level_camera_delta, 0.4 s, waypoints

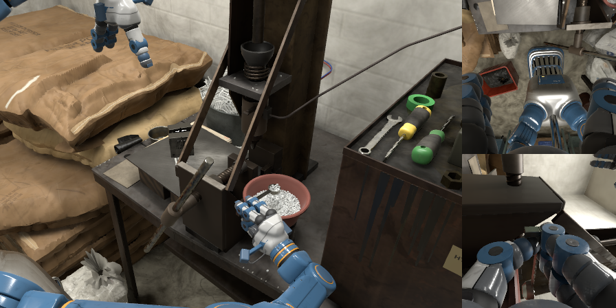R 39 643 680, -59 -24 77, 16 -97 -18, 0, tips 0 -11 115, 15 8 120, -15 7 119. L -224 320 818, 0 100 0, 75 0 -66, 115, tips 0 72 116, 15 -71 117, -15 -71 117. Camera 821, 0 58 81, 100 0 0

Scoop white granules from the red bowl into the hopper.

R504494494485500516500t500514490i500487493m500483489 L500500500500500500500
